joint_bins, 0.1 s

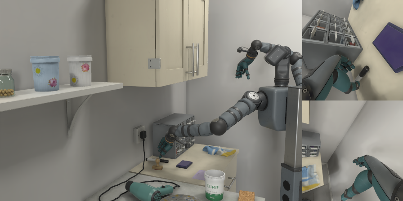R joints 143 15 -89 87 -74 96 -108, 382 18 472, 0 0 -100, 100 0 0, 96, tips 15 -12 123, 21 106 124, 4 106 125, -13 107 122, -28 104 102. L joints 131 122 -136 81 106 -39 -98, 320 584 46, 33 46 -83, -81 58 0, 42, tips 15 -19 124, 21 -75 125, 4 -76 126, -12 -76 122, -27 -78 109. Torso joints 731. Camera -1285 1165 621, 94 -30 -15, -31 -95 -1

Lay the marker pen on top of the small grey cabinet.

128 128 128 128 128 128 128 255 128 128 128 128 128 128 128 128 128 128 128 128 128 128 128 132 127 124 124 130 127 124 110 128 127 128 128 130 128 128 130 128 128 129 128 128 128 128 128
